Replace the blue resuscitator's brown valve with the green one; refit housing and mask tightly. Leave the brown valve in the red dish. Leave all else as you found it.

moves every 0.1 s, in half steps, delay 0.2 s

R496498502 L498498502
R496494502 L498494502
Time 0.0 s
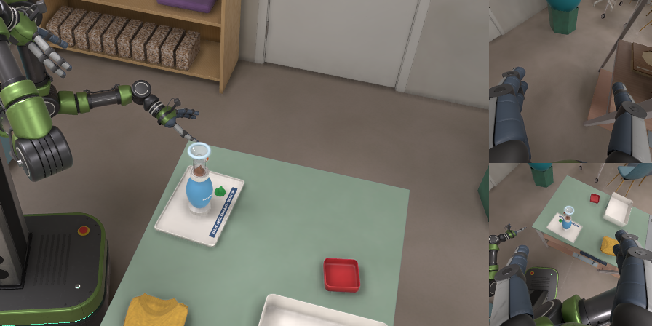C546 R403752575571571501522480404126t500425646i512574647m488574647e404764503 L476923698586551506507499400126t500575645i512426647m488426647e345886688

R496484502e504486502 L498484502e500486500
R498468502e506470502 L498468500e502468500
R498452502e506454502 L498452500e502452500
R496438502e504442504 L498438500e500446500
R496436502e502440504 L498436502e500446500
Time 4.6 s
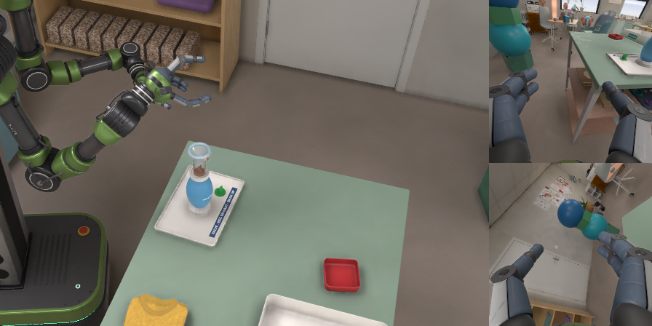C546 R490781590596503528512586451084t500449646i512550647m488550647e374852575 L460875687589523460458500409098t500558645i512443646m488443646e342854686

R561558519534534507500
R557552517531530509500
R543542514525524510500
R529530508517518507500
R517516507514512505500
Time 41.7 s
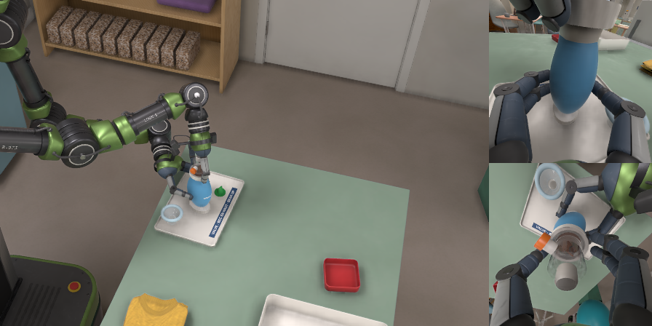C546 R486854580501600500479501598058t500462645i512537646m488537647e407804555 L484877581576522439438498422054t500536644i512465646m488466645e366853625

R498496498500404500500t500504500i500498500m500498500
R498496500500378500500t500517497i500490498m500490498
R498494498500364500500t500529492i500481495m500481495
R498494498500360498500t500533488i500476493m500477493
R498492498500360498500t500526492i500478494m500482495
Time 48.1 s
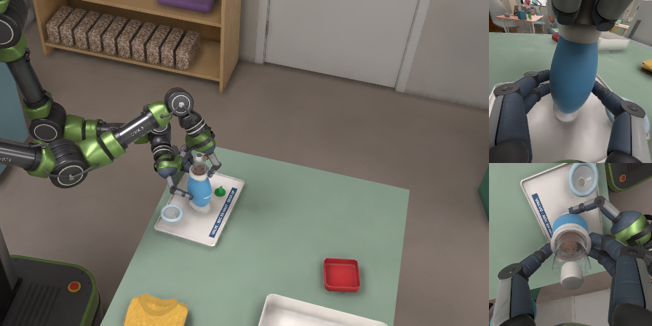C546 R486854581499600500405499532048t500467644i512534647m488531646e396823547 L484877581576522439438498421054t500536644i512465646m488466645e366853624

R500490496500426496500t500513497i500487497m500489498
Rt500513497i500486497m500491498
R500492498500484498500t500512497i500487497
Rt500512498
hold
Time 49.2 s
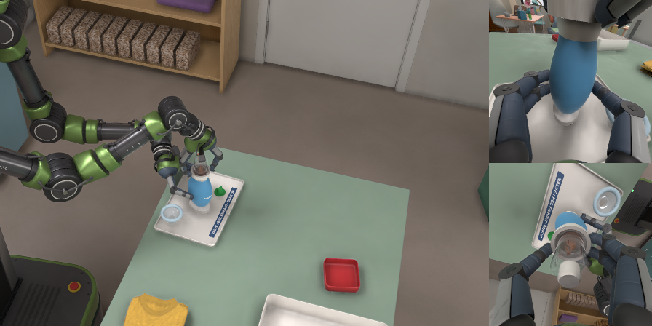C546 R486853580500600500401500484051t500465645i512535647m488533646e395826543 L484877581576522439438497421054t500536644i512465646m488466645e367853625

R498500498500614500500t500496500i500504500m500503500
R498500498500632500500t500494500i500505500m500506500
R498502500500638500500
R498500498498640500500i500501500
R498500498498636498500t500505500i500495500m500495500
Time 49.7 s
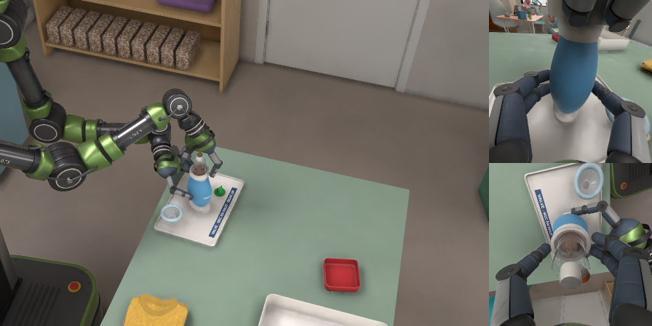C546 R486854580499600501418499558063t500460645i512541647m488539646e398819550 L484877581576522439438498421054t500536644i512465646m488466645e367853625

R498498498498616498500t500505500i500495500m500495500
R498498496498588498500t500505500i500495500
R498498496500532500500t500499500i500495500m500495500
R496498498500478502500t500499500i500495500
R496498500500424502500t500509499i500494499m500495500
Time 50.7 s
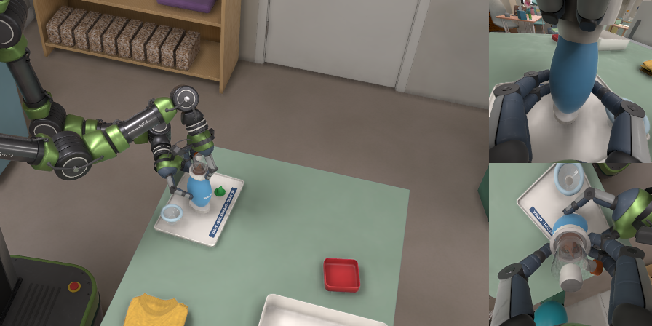C546 R486854580499600500419499559048t500467644i512533646m488531646e399819550 L484877581576522439438497421054t500536644i512465646m488466645e366853625

R500490498500382496500t500517496i500485497m500486497
R500490498500408496500t500516497i500486498m500487498
R500490498500444496500t500514497i500487498m500489498
Rt500512498i500488498
Rt500511498m500490498
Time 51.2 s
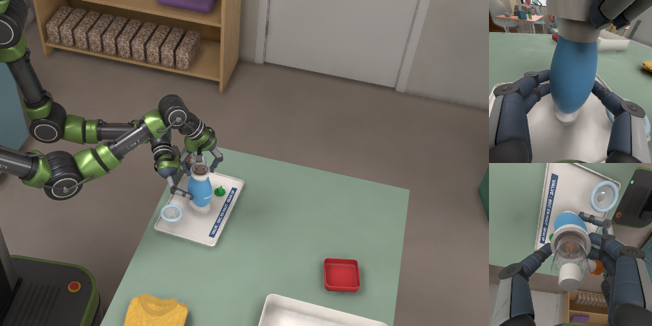C546 R486854580500600500401500484049t500467645i512534647m488532647e395826543 L484877581576522439438497421054t500536644i512465646m488466645e367853625

Rt500510498
Rm500491498
Rt500510498i500489498
R498494498t500505499i500494499m500496499
Rt500501500i500499500m500499500
R498496498500514500500t500498500i500501500m500501500
R498498498500536500500t500497500i500502500m500502500
R496500498500568500500t500496500i500503500m500503500
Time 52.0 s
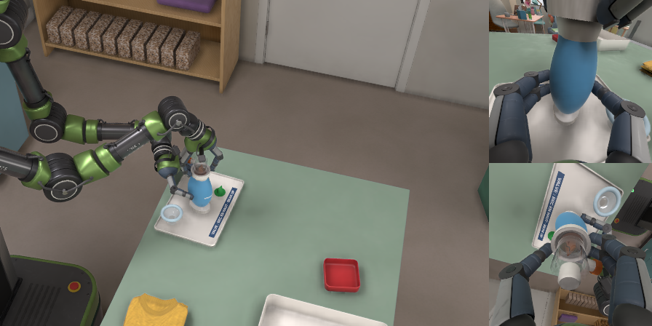C546 R486853580500600500402500482052t500465646i512536647m488533647e395826543 L484877581576522439438497421054t500536644i512465646m488466645e367853624

R496500500500600500500t500494500i500506500m500507500
R496500500500624500500i500506500
R498502498500636500500i500503500
R498502498498640500500m500502500
R500500498498640500500
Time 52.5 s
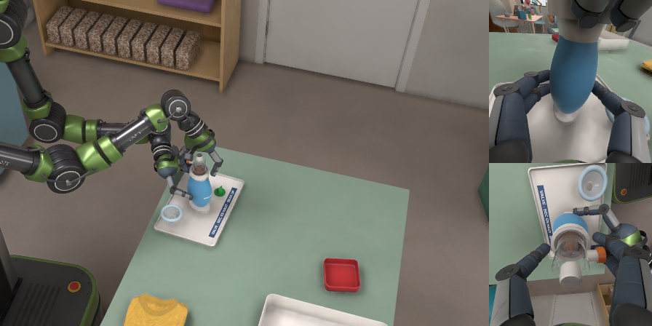C546 R486854580500600501413499549065t500459646i512542647m488541647e397821549 L484877581576522439438498422054t500536644i512465646m488466645e367853624

R498498498498628500500t500505500i500492500m500495500
R498498496498606498500i500490500
Rt500505500i500495500
R498498498500506500500t500499500i500495500m500495500
R498498498500448500500m500495500
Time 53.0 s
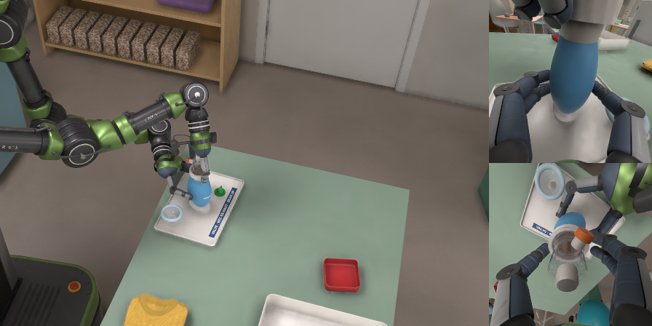C546 R486854580501600500479500598056t500462646i512534647m488537647e407804555 L484877581576522439438498422054t500536644i512465646m488466645e366853624

R498498500500404500500t500508499i500493499m500494499
R496498498500376500500t500523495i500484496m500486497
R496494498500364500500t500534489i500476493m500478494
R498494496500360498500t500529490m500482495
R498492496500360498500t500524493i500478494m500484496
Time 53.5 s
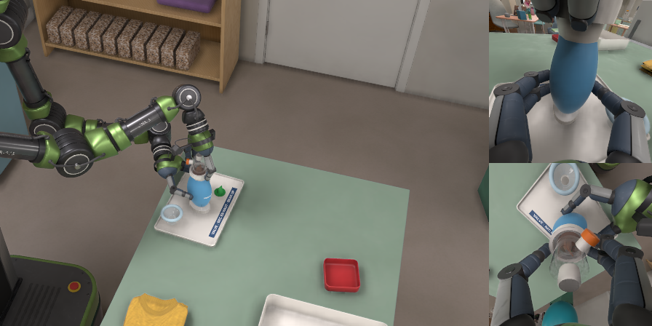C546 R486854580499600500426499567048t500466645i512533647m488530646e400817551 L484877581576522439438498421054t500536644i512465646m488466645e366853624

R500490496500372498500t500518496i500481496m500488498
R500490498500394496500t500515497i500484496m500490498
R500494498500426498500t500513498i500485497m500492499
R500496498500460498500t500511498i500486497
Rt500510499i500487498m500493499
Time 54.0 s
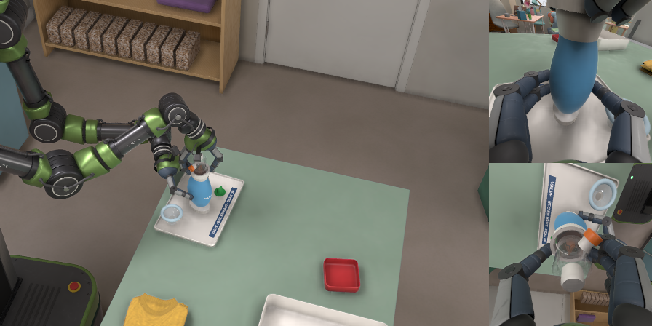C546 R486853580500600500401500488048t500467645i512534647m488531646e395826543 L484877580576522439438498421054t500536644i512465646m488466645e367853624

R498498498500496500500
Rt500509499m500493499
Rm500494499
Rt500511498i500484496m500493498
R498496498t500517496i500479495m500487497
R498488498t500519495i500477494m500486496
R496476498500504500500t500520495
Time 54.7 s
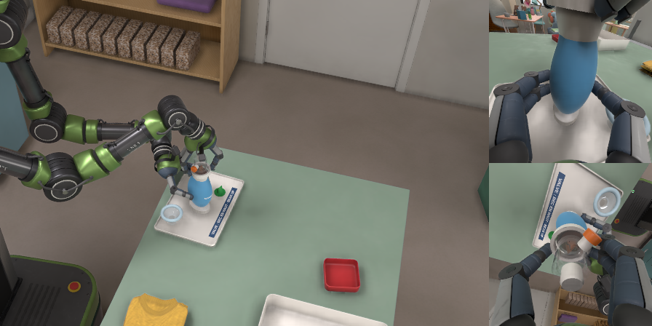C546 R486853580501600500402501480049t500466645i512534647m488530646e395826543 L484877580576522439438497421054t500536644i512465646m488466645e367853624

R496464496502506498500m500487497 Lt500478495i500516497m500520494
R493452491505510492500i500479495 Lt500492499i500506499m500507498
R489442485505512484500 Lt500501500i500499500m500499500
R482436472508514477500 Lt500502500i500498500m500498500
R477434464511514469500 Lt500502500i500497500m500498500
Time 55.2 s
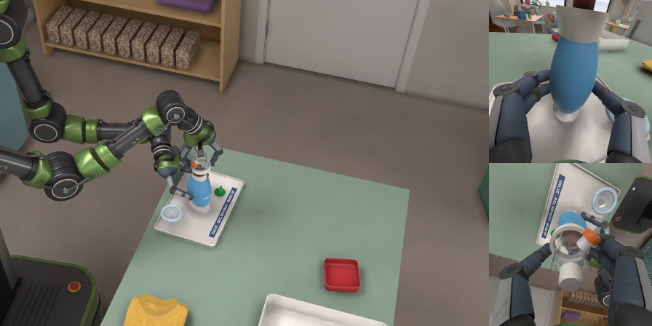C546 R486845579505600502401505485048t500466645i512533647m488530646e395826543 L484877581576522439438497422057t500538645i512464646m488464645e367853625

R474432452513514465500t500519496m500488498 L498498498t500502500i500497500m500497500
R470434445515516461500 L498496498t500511500i500488500m500488501
R467434437515516459500 Lt500521500i500478500m500478501
R465436433515516459500 Lt500522500i500482501m500481501
R464438429515516461500 L496496500t500511500i500490500m500490500
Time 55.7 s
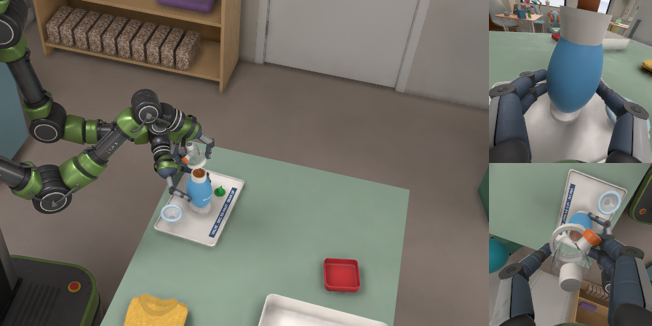C546 R482831570530595510405531497048t500466645i512533647m488530646e385836537 L484877580576523439438497422080t500550645i512452646m488452646e367853625

R464442427515518461500t500518496i500480495m500489497 L496496502t500501500i500499500m500499500
R464444427517518461500 L489496509502500498500t500496501
R464446427517518459500 L483496517504500498500
R464450427515516459500 L470490526506500497500t500498500
R466454429515516461500 L461482531508498499500t500496500i500504500m500504500
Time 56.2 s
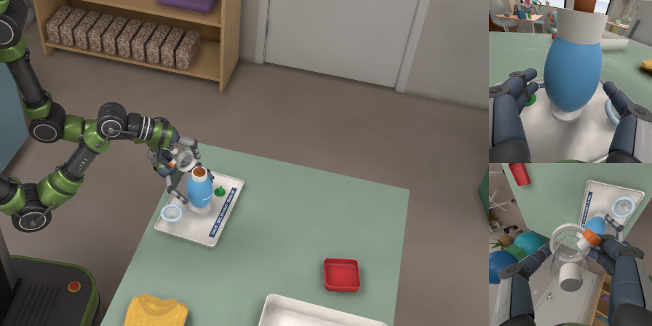C546 R476819555558580515418556514048t500466645i512533647m488530646e372845529 L483876582576523439438498422099t500559646i512443647m488443647e365853625

R469460437513516465500 L457466531514496501500t500489500i500512500m500512500
R474466446513514469500 L462448525520496506500t500488500i500512500m500512500
R481476460510510477500 L475428514527494510500t500488500i500512500m500512500
R486486473505508484500 L488414503533492513500t500489500i500512500m500512500
R493492485503504490500 L503406490535490515500t500488500i500512500m500512500
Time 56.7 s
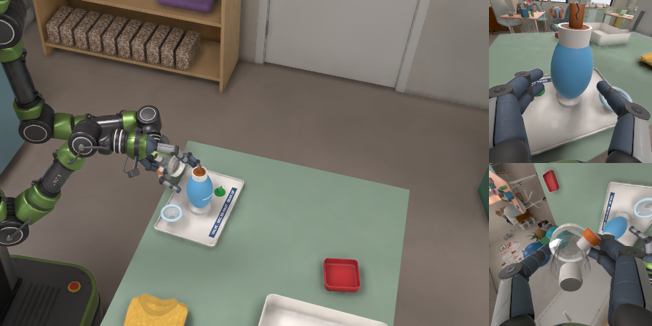C546 R471810542577562516437572528048t500466645i512533647m488530646e359851522 L475869587577531444440505420075t500547646i512454647m488455647e357854624

L513406483535492515500t500488500i500512500m500512500
L524410476535492515500t500488500i500512500m500512500
L533416471535494513500t500488500i500512500m500512500
L537428467531496511500t500496499i500503499m500503499
L537442467527498508500t500485495i500511497m500511497
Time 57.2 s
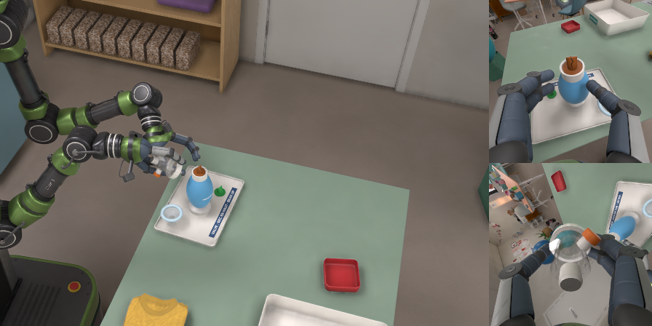C546 R470809540580558515440574531048t500466645i512533647m488530646e357851521 L479851584575552459443520420041t500530646i512471647m488471647e368853623

L530462474519498508500t500498500i500502500m500502500
L522478482514498505500t500487496i500510498m500511498
L511488491t500502502i500500501m500500501
L504494494504500500500t500493498i500505499m500505499
Lt500505503i500498502m500497502
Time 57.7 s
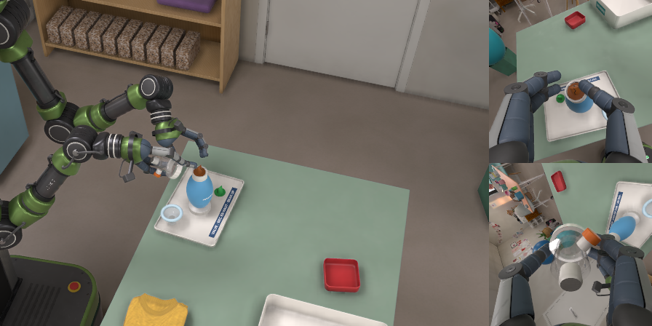C546 R470809540580558515440574530048t500466645i512533647m488530646e357851521 L485843580573561469443528423020t500518643i512480645m488481645e381849620

Lt500504502m500498501
L498498500
Li500499500
hold
hold
hold
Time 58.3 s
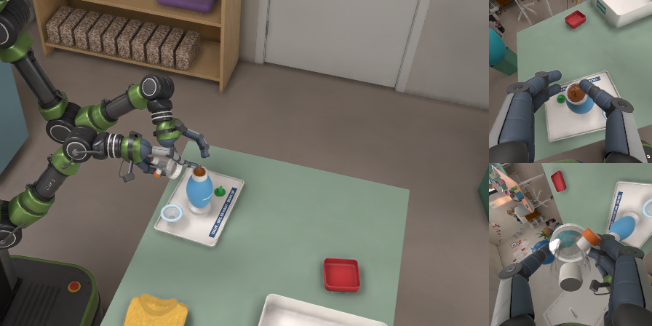C546 R470809540580558515440574530048t500466645i512533647m488530646e357851521 L485843579573561469443528423027t500523646i512478646m488478646e382849620

hold
R498498502
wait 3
L496504500
L496512498
L496522496
L496530496t500495500i500504500m500504500
L496532496i500505500
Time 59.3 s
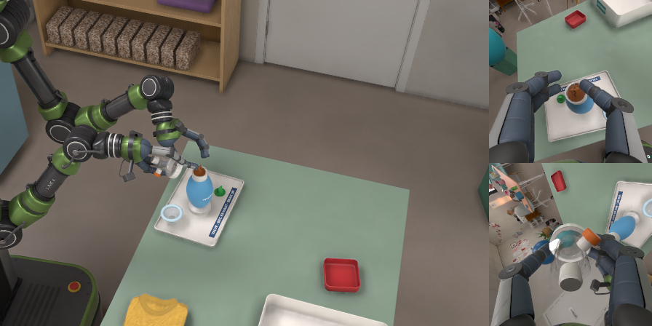C546 R470809541580558515440574530048t500466645i512533647m488530646e357851521 L485844579573561469443529423027t500523646i512478646m488478646e381849620

L496530498t500494500m500505500
L496520498t500494500i500505500m500505500
L496512500t500494500i500505500m500505500
L498504500t500494500m500505500
L498502500t500499500i500505500m500499500
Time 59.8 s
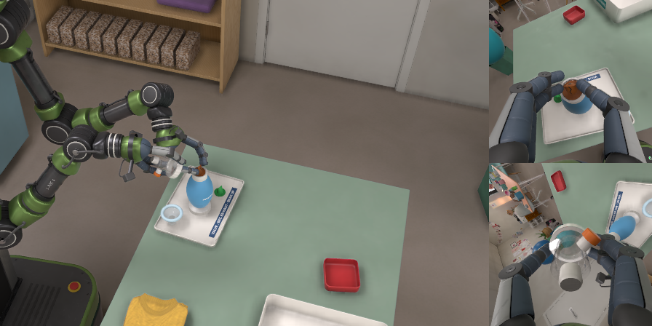C546 R470809541580558515440574530048t500466645i512533647m488530646e357851521 L485850579573561469443528423015t500516646i512484646m488484646e378850620

Li500505500m500500499
Lt500501499i500505500m500500499
Li500505500
Li500505500
Li500505500
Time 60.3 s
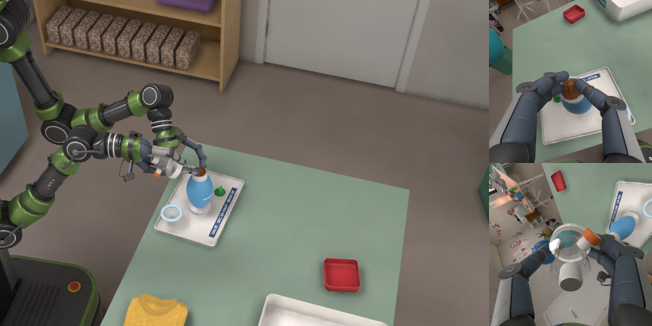C546 R470809541580558515440574530048t500466645i512533647m488530646e357851521 L485851579573561469443529423011t500514646i512490647m488483647e378850620

Lt500497499i500501499m500502499
Lt500494498i500502498m500504499
Lt500491497i500503497m500507498
hold
Lt500494498m500508498
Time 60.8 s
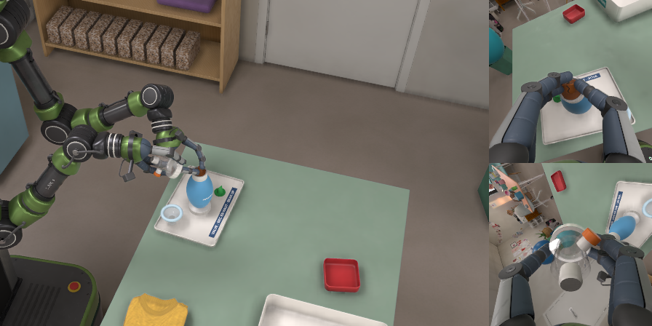C546 R470809541580558515440574530048t500466645i512533647m488530646e357851521 L485851579573561469443528423007t500513645i512495645m488483646e378850620

L498498500
L498496500i500501500m500509497
L500490500
L500480500
L506468500498494502500
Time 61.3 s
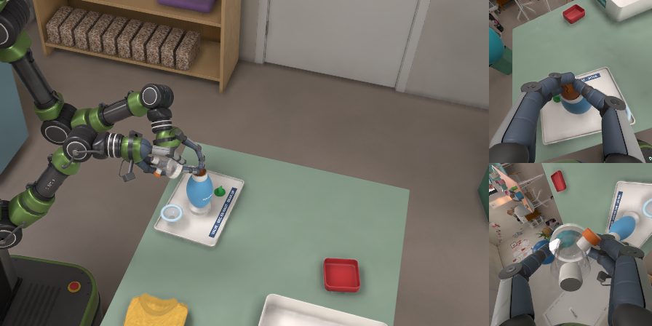C546 R470809541580558515440574530048t500466645i512533647m488530646e357851521 L485851579573561469443528423004t500511644i512498644m488483647e378850620

L514458501498488504500
L528450500495478508500
L542448501495470510500
L558450503495464512500
L568454506493460511500
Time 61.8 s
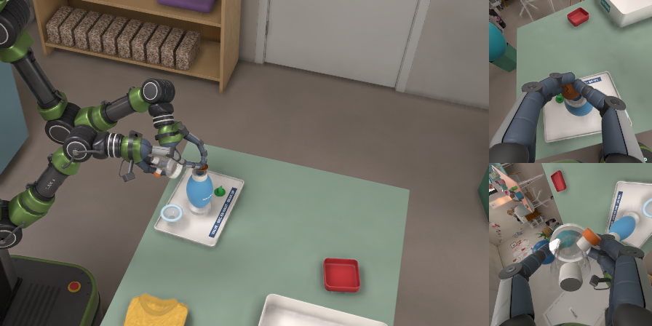C546 R470809541580558515440574530048t500466645i512533647m488530646e357851521 L488843579573563474449526418004t500511644i512498644m488483647e385848619

L578460508493456511500
L583464511493456511500
L589468511493456509500
L596472510493456509500
L600476510493456509500
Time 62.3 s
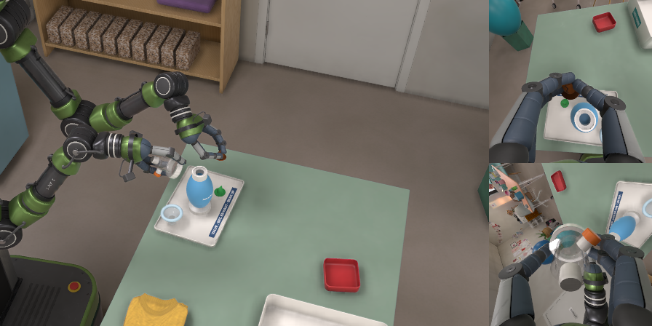C546 R470809541580558515440574530048t500466645i512533647m488530646e357851521 L504835581572569493474518405004t500511644i512498644m488483647e400841615

L603478511493456509500
L607480513493456509500
L611482511493456509500
L613482511493456509500
L616480510493456509500
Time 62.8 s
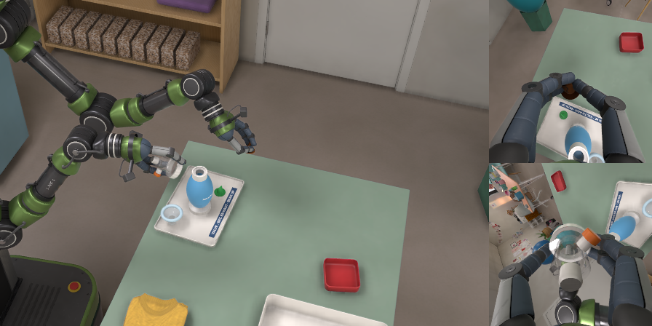C546 R470809541580558515440574530048t500466645i512533647m488530646e357851521 L526831584566575512504512401004t500511644i512498644m488483647e416827610

L612480509493458507500
L602480508493462507500
L582484507494470505500
L556488505496480504500
L532492503498488500500
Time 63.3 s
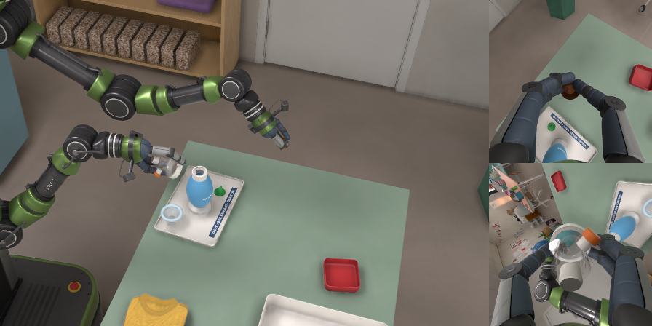C546 R470809541580558515440574530048t500466645i512533647m488530646e357851521 L550827587554580526533508406004t500511644i512498644m488483647e433803606

hold
hold
hold
Lt500496499m500510496
hold
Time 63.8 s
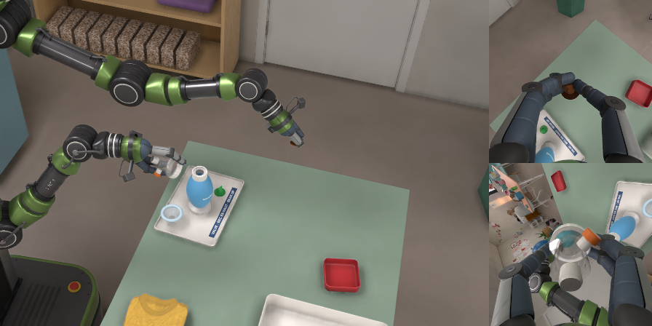C546 R470809541580558515440574530048t500466645i512533647m488530646e357851521 L556826588551581529540507409004t500511644i512498644m488483647e437796605

hold
hold
hold
L496496502
hold
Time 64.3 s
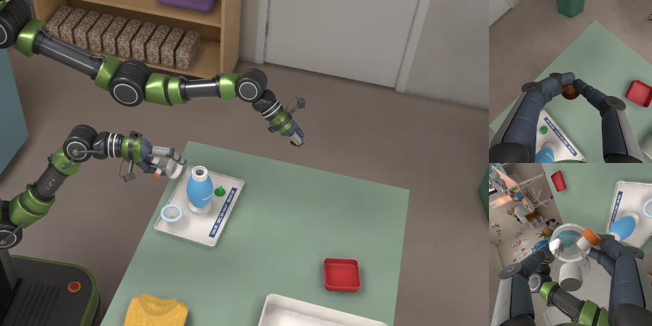C546 R470809541580558515440574530048t500466645i512533647m488530646e357851521 L556826588551581529540507409004t500512645i512498644m488484646e437796605

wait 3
L496498500 B505495498
B515487495
B526477492
B535469488
B542462485
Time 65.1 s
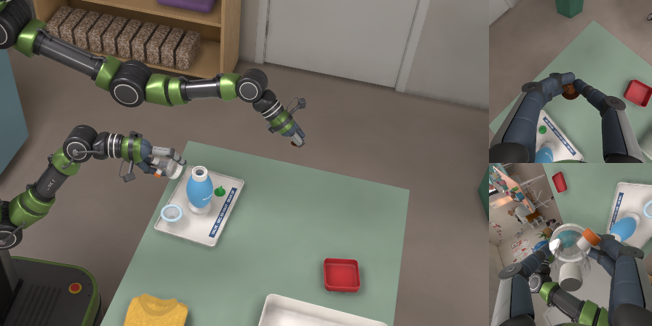C546 R472808537580558514441575531048t500466645i512533647m488530646e361851515 L558825584552581528539506408004t500512645i512498644m488484646e442795599

B547458484
B549457484
R492496505500500500500 B547458484
B543461485
B537466487
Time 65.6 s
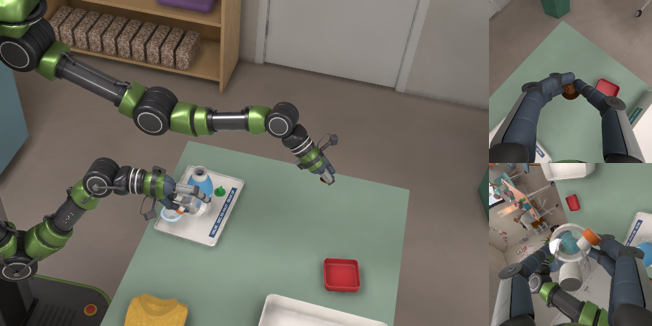C546 R490809503580558510442574534048t500466645i512533647m488530646e377851489 L579827545553581526534507406004t500512645i512498644m488484646e462796567

R494496503 B529474490
B519483493
B509492497
hold
hold
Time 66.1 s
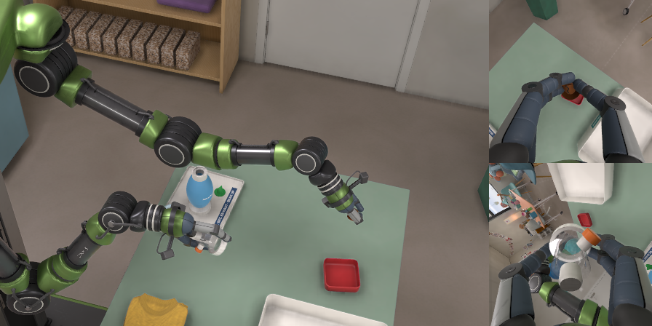C546 R500809480581559507443574537048t500466645i512533647m488530646e386851473 L591827518554581524531508405004t500512645i512498644m488484646e473797549

hold
hold
hold
hold
hold
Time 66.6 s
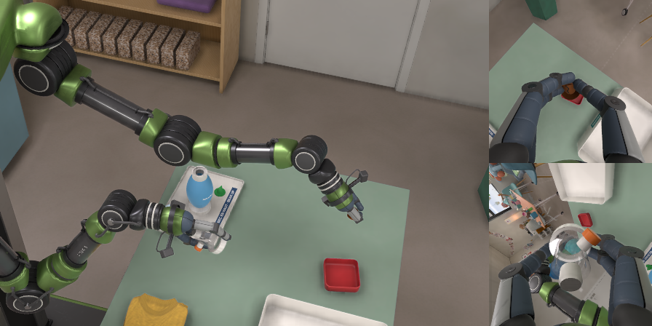C546 R500809482581559507443574536048t500466645i512533647m488530646e386851473 L590826520554581524531507405004t500512645i512498644m488484646e473796549

hold
hold
hold
hold
hold
